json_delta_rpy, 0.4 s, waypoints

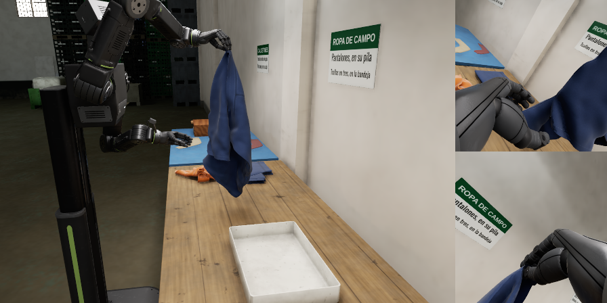R 559 -56 1511, 70 -25 -67, 63 -23 74, 0, tips 10 33 105, 19 41 105, 4 44 106, -11 38 103, -23 40 92. L 380 4 1130, 83 -47 -29, -49 -87 0, 49, tips 13 -9 104, 18 -71 105, 4 -70 105, -10 -71 102, -23 -73 92. Base. Camera 363 -1360 1470, 14 95 -28, 99 -15 -1

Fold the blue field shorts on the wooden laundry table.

{"right": {"position": {"x": -0.5, "y": 0.2, "z": 0.7}, "thumb": {"thumb_x": 6.7, "thumb_y": 34.2, "thumb_z": -19.0}, "index": {"index_x": -4.2, "index_y": -19.6, "index_z": -10.5}, "middle": {"middle_x": -0.1, "middle_y": -11.4, "middle_z": -6.2}, "ring": {"ring_x": 0.0, "ring_y": -0.2, "ring_z": -0.1}, "little": {"little_x": 0.1, "little_y": 0.0, "little_z": 0.0}}, "left": {"position": {"x": -0.2, "y": 0.1, "z": 0.1}, "grip": 0.62, "thumb": {"thumb_x": 0.1, "thumb_y": 0.3, "thumb_z": 0.0}, "index": {"index_x": 0.0, "index_y": 0.5, "index_z": 0.1}, "little": {"little_x": 0.1, "little_y": 0.0, "little_z": 0.0}}}
